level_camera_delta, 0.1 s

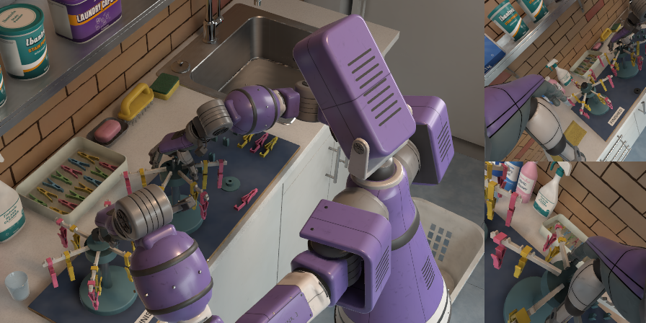R -159 1298 1355, 0 100 0, -94 0 34, 96, tips 14 -7 124, 24 103 125, 6 105 126, -10 40 62. L -197 1029 875, 0 100 0, 62 0 -78, 90, tips 15 6 124, 23 -99 125, 6 -99 125, -10 -40 66. Base. Camera 1477, 1 68 73, 100 -1 0

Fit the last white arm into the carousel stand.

R500499500500500500495t500501500i500498500m500496500r500500503 L500499500500500500501t500500500i500500500m500500501r500500500 B500500500
